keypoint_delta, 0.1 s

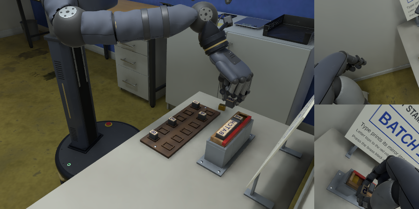R 197 353 573, -1 100 1, 75 1 -66, 8, tips 15 30 124, 16 61 125, 7 44 64, -10 41 57, -21 41 52. L 177 165 905, 0 100 0, -92 0 40, 96, tips 15 12 123, 21 -106 124, 4 -106 125, -13 -107 122, -28 -104 102. Base. Camera 481, 0 54 84, 100 0 0

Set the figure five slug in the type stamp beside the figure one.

R521503481507501494495501504t501516495i502486495m500500499r500500499l500500500 L500501500
